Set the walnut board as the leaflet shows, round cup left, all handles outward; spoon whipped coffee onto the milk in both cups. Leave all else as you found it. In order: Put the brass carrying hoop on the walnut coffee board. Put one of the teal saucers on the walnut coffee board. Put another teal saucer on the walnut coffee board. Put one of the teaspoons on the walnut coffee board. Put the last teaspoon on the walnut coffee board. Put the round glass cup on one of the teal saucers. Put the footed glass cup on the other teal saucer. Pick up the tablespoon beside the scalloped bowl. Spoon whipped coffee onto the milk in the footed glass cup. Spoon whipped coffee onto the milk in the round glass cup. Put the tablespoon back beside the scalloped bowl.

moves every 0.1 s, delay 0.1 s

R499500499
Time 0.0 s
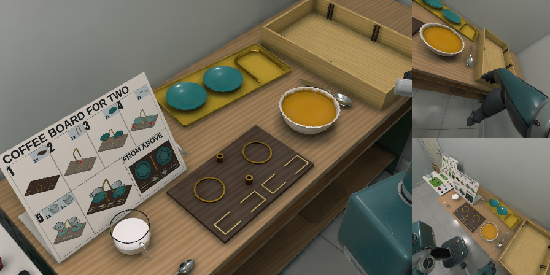C547 R643734502500600500456500590096t515488623i521606624m504606625r487607622l472604602e704663419

B500499503
B500498510
B501495520
B501493530
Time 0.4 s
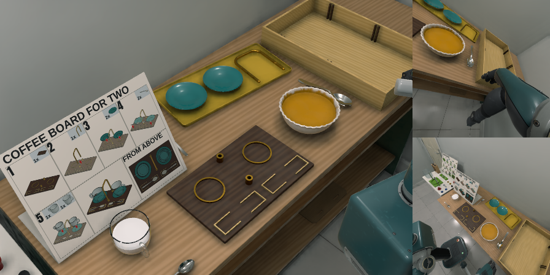C547 R641735502500600500455500589096t515488623i521606624m504606625r487607622l472604602e704663420

B502490540
B502488549
B503486557
B503484564
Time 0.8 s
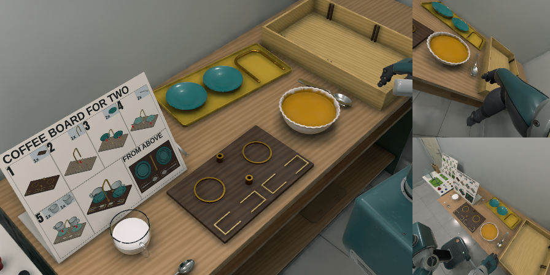C547 R629735509500600500444500583096t515488623i521606624m504606625r487607622l472604602e701663433

B504483570
B504481576
B504481580
B504480583
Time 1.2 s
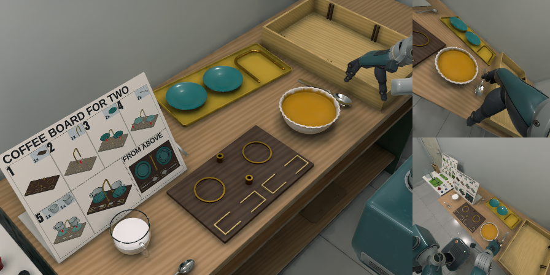C547 R611735516500600500431500572096t515488623i521606624m504606625r487607622l472604602e694663456

B505480585
B505479585
B504479584
B504480582
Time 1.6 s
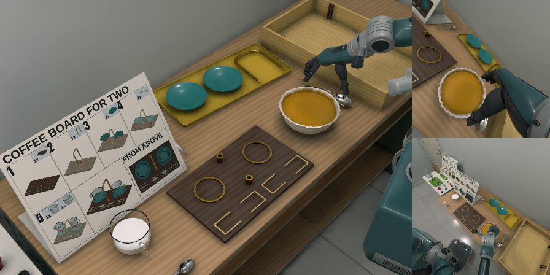C547 R580735519500600500414501551096t515488623i521606624m504606625r487607622l472604602e679663481

B504481579
B504482575
B503484569
B503485562
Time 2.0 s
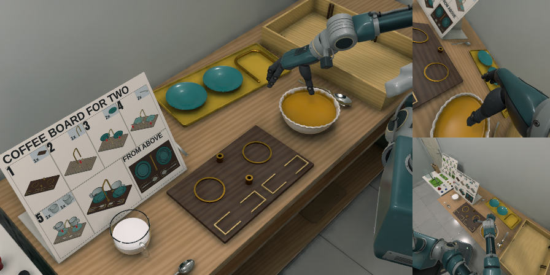C547 R555735516501600500405501530096t515488623i521606624m504606625r487607622l472604602e659663501

B503487554
B502489546
B501491537
B501493527
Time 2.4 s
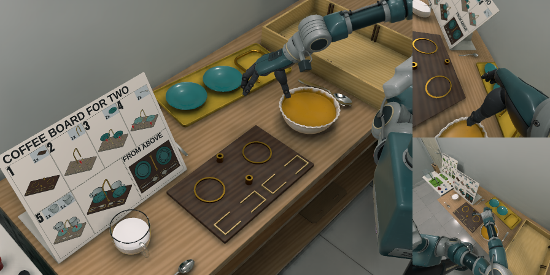C547 R539735511501600500401501515096t515488623i521606624m504606625r487607622l472604602e643663513

B501496517
hold
hold
hold
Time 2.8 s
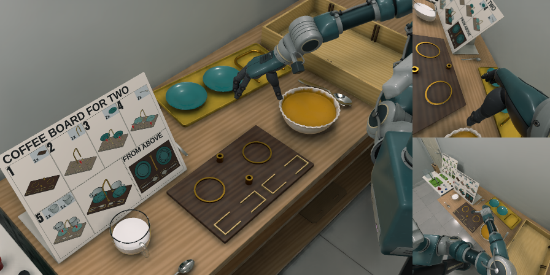C547 R534735509501600500401501511096t515488623i521606624m504606625r487607622l472604602e637663516

hold
hold
hold
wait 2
Ri499500500m500493500r500499500
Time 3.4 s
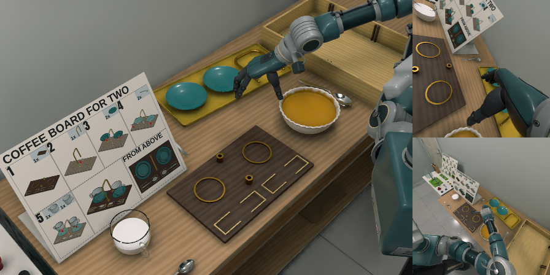C547 R534735509500600500401500511096t515488623i521606624m504606625r487607622l472604602e637663516

Ri497500500m500467494r500480501l501492504
Ri495500500m501444473r501448487l503463506
Ri495500500m502448457r502437457l507439486
Rm501471460r502457447l507445457
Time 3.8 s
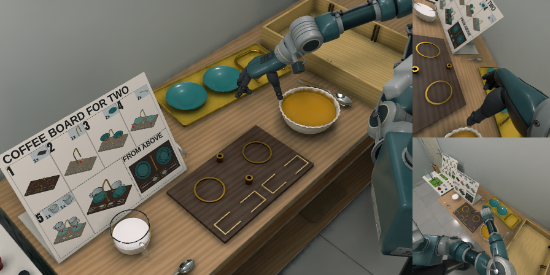C547 R534735509500600500401501511080t515488623i517605624m505561610r488569617l473581609e637663516

Rm501491478r502485460l504473453
Rm501498492r501498486l501496471
Rm500500494r500500498l500500493
Rr500500497l500500497
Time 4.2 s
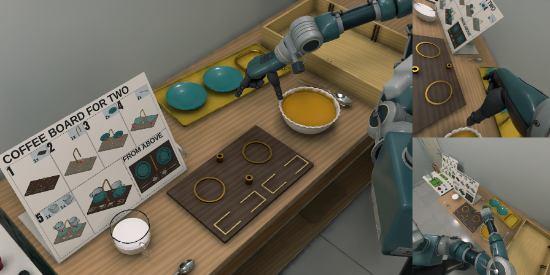C547 R534735509500600500401500511072t515488623i515605624m506543578r490540569l479539562e637663516

Rm500500497r500500498l500500498
Rr500500498
Rr500500499
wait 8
R500494508500502500500t500503501i500492502
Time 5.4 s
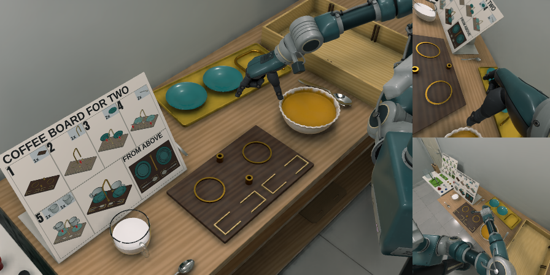C547 R534735509501600500401501511072t515488623i515605624m506543574r490540567l479539560e637663516

R499491520500503501500t500508502i500486502
R499499535501506501500t500511501i500484497
R499511545501508501500t500511501i500488494
R498518550501509501500t500509498i500490487
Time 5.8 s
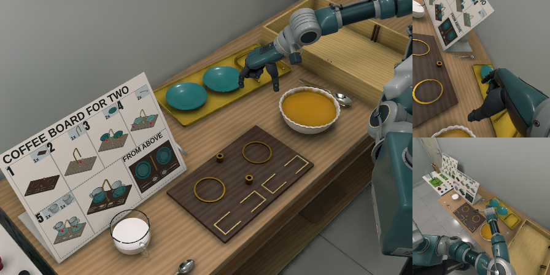C547 R534733517500600500401500516058t515495625i515591625m506543574r490540567l479539560e638665516

R497521550501510502500t500509493i501489485e492507508
R498522549502511502500t500511486i501490489
R499522549502512502500t500511484i501490495
R499520550502513502500t501511488i501491499
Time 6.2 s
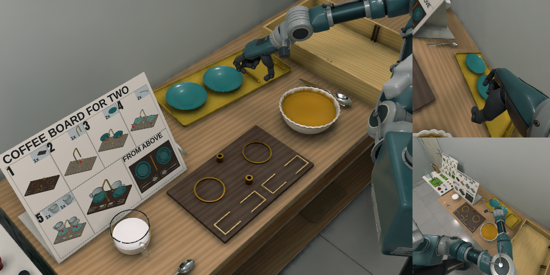C547 R533743540498600501405497531034t516511615i516576608m506543574r490540567l479539560e635668519

R499519551502515503500t501512494i501495500
R499517552502516503500t501511498i501495500
R499515552502517503500t501510499i500496500
R499513552503517503500t500500499i501495498m500500499r500501499l500500499
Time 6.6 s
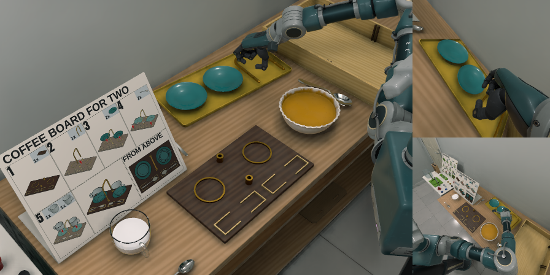C547 R533751562495600504414494551016t517524607i517568608m506543574r490540567l479539560e630672523

R500512553503517503500t500495500i500498500m500501500l500501500
R500512553502516503500t500499500m500501500
R500513553502516503500t501503500m500500501
R500514551502515502500t500504500
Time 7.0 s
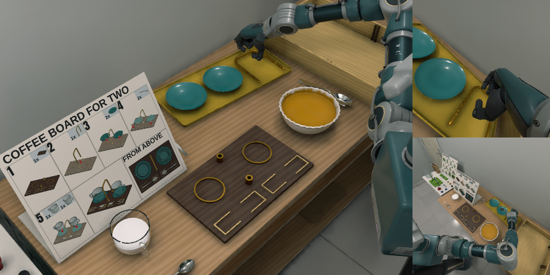C547 R533756585493599508428490569016t517524606i518565608m506544574r490541566l478540560e624679528

R500516547502513502500t500504500i500499500l500499500
R500517534502509502500t500506498i501493497m500500498r500500499l501500499
R501516520502506501500t500501500i500499500m500500499r500499500l501500500
R501509508501503501500t500502499i500498499
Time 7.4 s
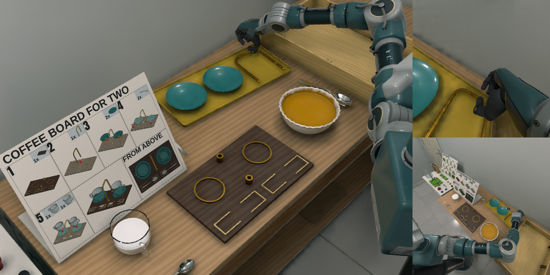C547 R533764602492599510440487579008t517530605i518562607m506543573r490541565l479539559e618691533

Rt500499501i499503501m500500501r500500501
hold
hold
hold
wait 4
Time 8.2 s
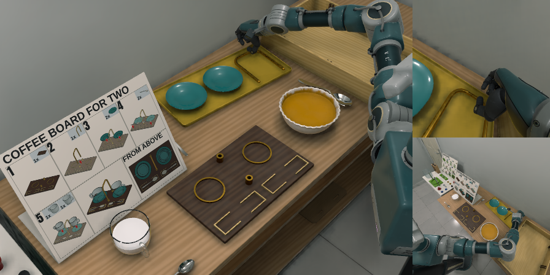C547 R533765603492599511442486580009t517530606i518564608m506543574r490540566l479540560e617694533

R501498497
hold
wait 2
R500506497500500499500
R500512495499500498500
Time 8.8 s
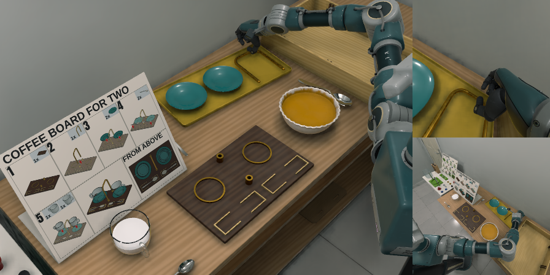C547 R533765603492599511442486580009t517530606i518564608m506543574r490540566l479540560e617693533

R500515495
R501512497
R503510496
R504506494
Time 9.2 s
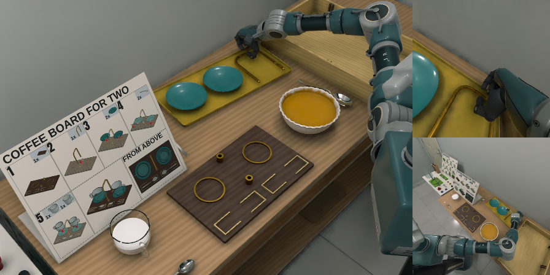C547 R533771602494599510441488580009t517530606i518564608m506543574r490540566l479540560e616696534

R505503492
R505502492
R504502494
hold
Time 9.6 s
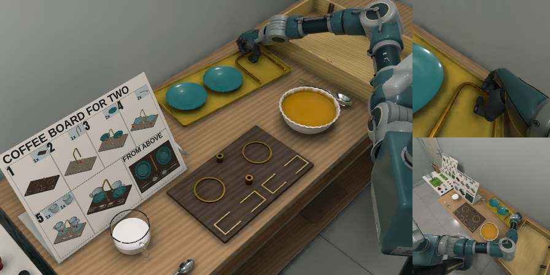C547 R534773600494599510441488580009t517530606i518565608m506543574r490540566l479540560e617694534

hold
hold
Rt500505500
hold
hold
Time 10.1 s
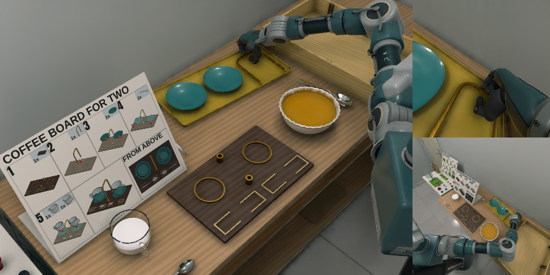C547 R535773599494599510441488580009t517530606i518565608m506543574r490540566l479540560e617694533

hold
hold
Rt500501500
Rt500501500
Rt500501500
Rt500502500
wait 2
